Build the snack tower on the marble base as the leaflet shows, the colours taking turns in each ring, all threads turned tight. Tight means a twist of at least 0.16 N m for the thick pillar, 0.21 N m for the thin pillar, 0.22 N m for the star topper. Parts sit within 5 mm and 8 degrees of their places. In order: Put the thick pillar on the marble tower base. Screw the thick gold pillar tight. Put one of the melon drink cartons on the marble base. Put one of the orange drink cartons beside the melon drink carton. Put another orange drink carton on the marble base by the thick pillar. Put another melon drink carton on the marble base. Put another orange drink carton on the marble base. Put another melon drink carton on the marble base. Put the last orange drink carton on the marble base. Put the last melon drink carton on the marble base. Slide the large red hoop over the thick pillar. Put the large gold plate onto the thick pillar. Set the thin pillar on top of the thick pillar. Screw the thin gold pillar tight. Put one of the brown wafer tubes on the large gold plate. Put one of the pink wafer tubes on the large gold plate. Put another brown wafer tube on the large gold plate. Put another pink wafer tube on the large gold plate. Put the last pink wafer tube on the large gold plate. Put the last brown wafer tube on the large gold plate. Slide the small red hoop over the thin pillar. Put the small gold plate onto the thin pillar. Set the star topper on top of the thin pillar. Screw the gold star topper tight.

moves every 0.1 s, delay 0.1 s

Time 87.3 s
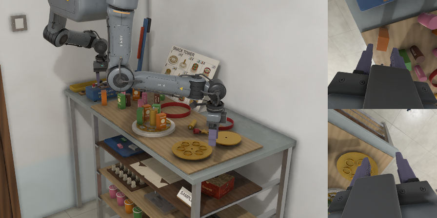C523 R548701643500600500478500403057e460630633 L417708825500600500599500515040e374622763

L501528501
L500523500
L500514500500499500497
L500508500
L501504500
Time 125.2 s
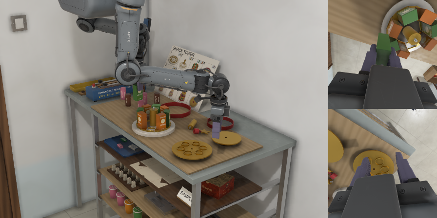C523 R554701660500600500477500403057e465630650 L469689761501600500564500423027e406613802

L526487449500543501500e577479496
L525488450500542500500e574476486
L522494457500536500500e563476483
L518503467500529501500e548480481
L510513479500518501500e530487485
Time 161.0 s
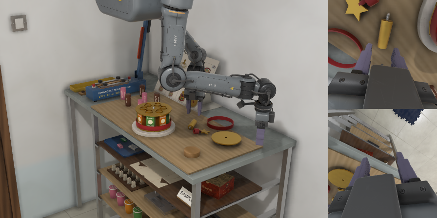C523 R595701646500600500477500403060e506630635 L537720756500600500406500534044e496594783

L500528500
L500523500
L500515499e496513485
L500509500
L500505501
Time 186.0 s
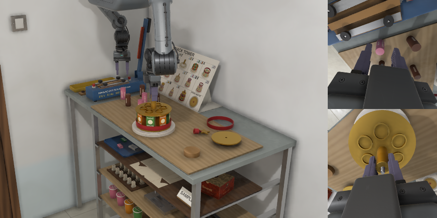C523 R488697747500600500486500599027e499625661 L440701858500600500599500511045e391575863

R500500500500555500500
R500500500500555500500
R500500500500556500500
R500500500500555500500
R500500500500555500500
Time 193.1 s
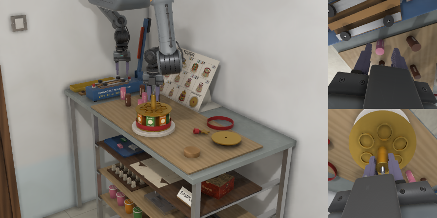C523 R487697747500600500401500514027e505627669 L440701858500600500599500511045e391575863

R500500500500556500500
R500500500500556500500
R500500500500555500500
R500500500500555500500
R500500500500555500500
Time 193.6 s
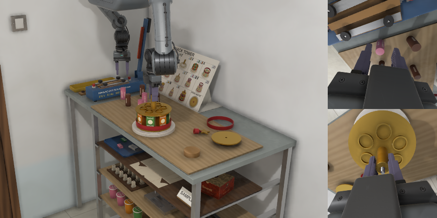C523 R487697747500600500476500597027e500625662 L440701858500600500599500511045e391575863

R500500500500555500500
R500500500500555500500
R500500500500556500500
R500500500500556500500
R500500500500555501500
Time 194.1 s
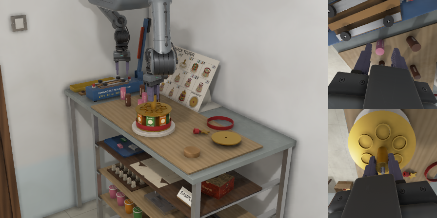C523 R487697748500600500574500567027e498624659 L440701858500600500599500511045e391575863

R500500500500555501500
R500500500500554500500
R500500500500555500500
R500500500500556500500e491503508
R500500500500555500500
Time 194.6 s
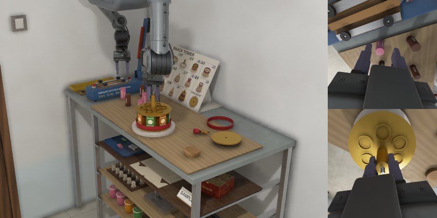C523 R487697748500600500594500467027e495625660 L440701858500600500599500511045e391575863

R500500500500555500500
R500500500500555500500
R500500500500555500500
R500500500500555500500
R500500500500555500500
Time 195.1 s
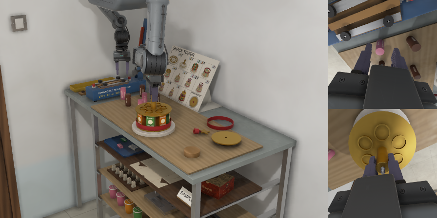C523 R488697747500600500517500401027e489627666 L440701858500600500599500511045e391575863

R500500500500555500500e483500506
R500500500501554500500e491499501
R500500500500554500500e497500499
R500500500500555500500e500500498
R500500500500556500500e497499499
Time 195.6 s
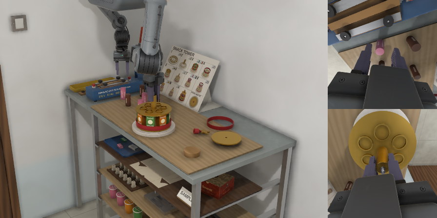C523 R488697747500600500422500437027e483627669 L440701858500600500599500511045e391575863

R500500500500551500500e498500500
R500500500500531500500e500501500
R500500500500511500500
hold
hold
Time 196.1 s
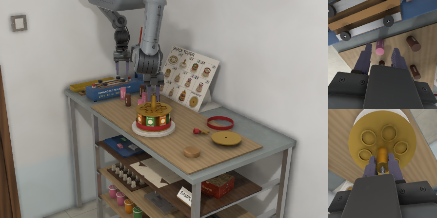C523 R487697747500600500400500494027e483627669 L440701858500600500599500511045e391575863

R500500500500500500510
hold
hold
hold
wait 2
R500500501500487500500
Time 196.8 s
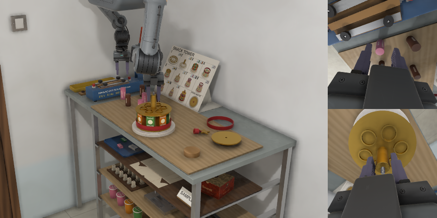C523 R487697747500600500400500494037e482627669 L440701858500600500599500511045e391575863

R500500500500464500500
R501500499500449500500
R501499500501445500500
R500499500501445500500
R499500500500445500500
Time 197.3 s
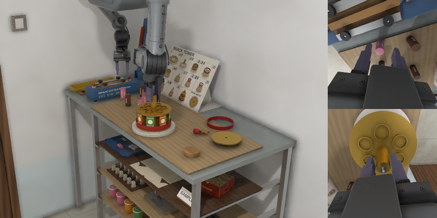C523 R488697748500600500435500424037e490626665 L440701858500600500599500511045e391575863

R500500500500445500500
R500500501500445501500
R499500500500445501500
R500500500500445500500
R500500500500444500500
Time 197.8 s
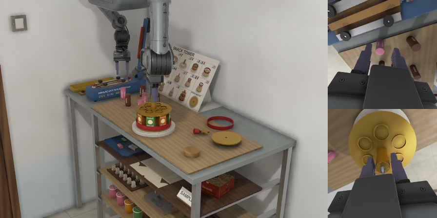C523 R487697747500600500535500406037e495625660 L440701858500600500599500511045e391575863

R500500500500445500500
R499500500500445501500
R500499500500445501500
R500499500500444500500
R500500500500444500500
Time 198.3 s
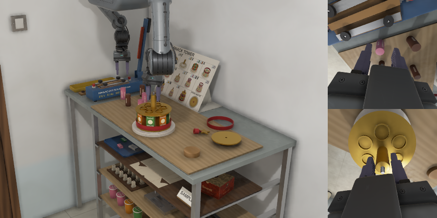C523 R487697747500600500597500475037e497624659 L440701858500600500599500511045e391575863

R500501501500445500500
R499500501500445500500
R500500500500445500500
R500500500500445501500
R500500499500445500500e507503513
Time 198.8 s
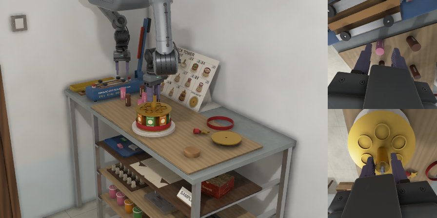C523 R488697748500600500560500580037e501625662 L440701858500600500599500511045e391575863

R499500500500445500500
R501500500500445500500
R499500500499445500500
R500500500499445500500e513501515
R500501500500445500500e510499508
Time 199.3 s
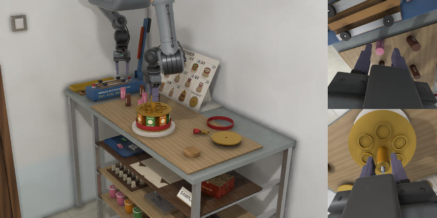C523 R488697748500600500459500591037e507627670 L440701858500600500599500511045e390575863

R500501499500445500500e504500502
R499500499500444500500e498501500
R500500500500444500500e499500500
R500500500500445500500e500500500
R500500500500457500463e499499500
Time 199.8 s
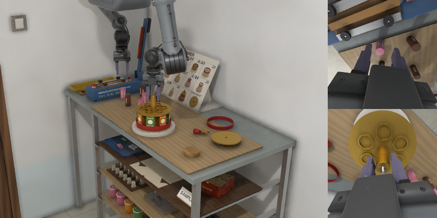C523 R488697747500600500400500508037e509627672 L440701858500600500599500511045e390575863

R500500500500480500500
R500500500500495500500
hold
hold
hold
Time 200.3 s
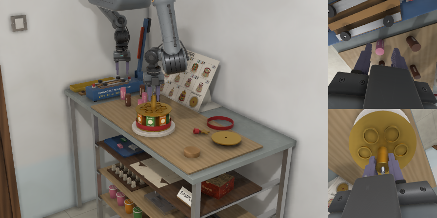C523 R488697747500600500402500479028e509627672 L440701858500600500599500511045e391575863

hold
hold
R500500500500514500500
R500500501500537500500
R500500501500552500500
R500500500500557500500
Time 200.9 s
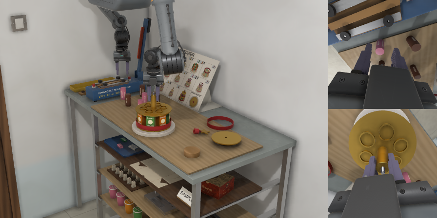C523 R487697747500600500400500505027e507627670 L440701858500600500599500511045e391575863

R500500500500557501500
R500500500500557501500
R500500500500558501500
R500500500500558501500
R501500500500557501500
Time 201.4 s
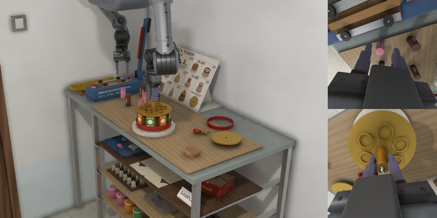C523 R487697747500600500471500596027e501625662 L440701858500600500599500511045e391575863

R501500500500557501500
R501500500500557501500
R501500500500557500500
R501500500500557500500
R500500500500558500500
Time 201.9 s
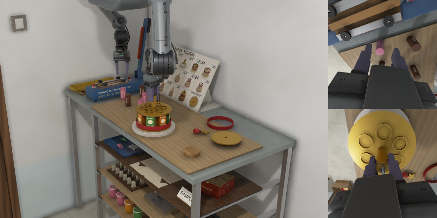C523 R487697748500600500572500569027e498624659 L440701858500600500599500511045e391575863

R500500500500558500500
R500500499501557500500
R500500499501558500500
R500500499500558500500e487503507
R500500499500557500500
